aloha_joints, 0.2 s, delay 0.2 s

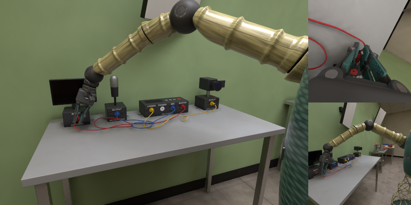R joints 117 -2 16 61 8 -43 34, 1003 -1 63, 19 35 -92, 50 77 40, 14. Torso joints 547. Base. Camera 209 443 372, 58 -77 -26, -80 -60 0
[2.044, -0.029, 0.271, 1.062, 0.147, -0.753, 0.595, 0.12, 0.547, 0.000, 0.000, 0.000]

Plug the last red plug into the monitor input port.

[2.029, -0.032, 0.270, 1.039, 0.147, -0.764, 0.596, 0.00, 0.547, 0.000, 0.000, 0.000]
